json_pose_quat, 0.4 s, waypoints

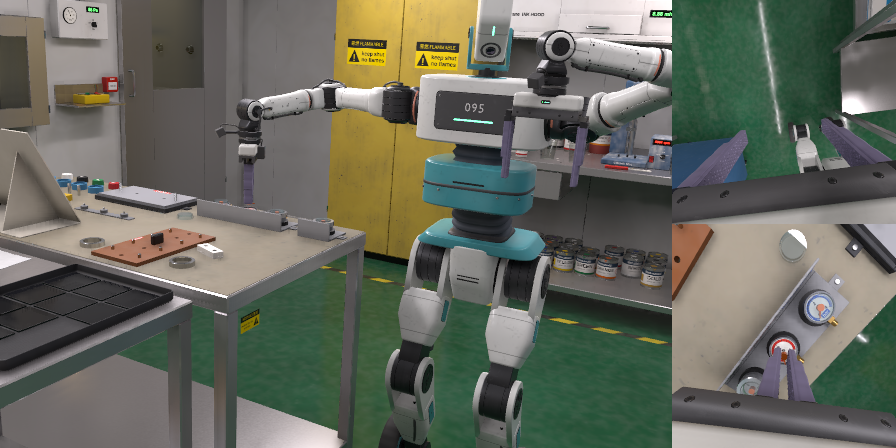R 191 -638 64, 0 0 -100, -88 -48 0, 11. L 382 219 271, 0 0 -100, 0 -100 0, 128. Base. Camera 1797 489 512, -86 -45 -25, -47 88 5
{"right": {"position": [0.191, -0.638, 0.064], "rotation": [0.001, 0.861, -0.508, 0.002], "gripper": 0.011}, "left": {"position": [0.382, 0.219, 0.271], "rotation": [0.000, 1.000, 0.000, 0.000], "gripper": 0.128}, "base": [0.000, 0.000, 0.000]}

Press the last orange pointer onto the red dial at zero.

{"right": {"position": [0.191, -0.638, 0.061], "rotation": [0.002, 0.861, -0.508, 0.003], "gripper": 0.000}, "left": {"position": [0.382, 0.219, 0.272]}}
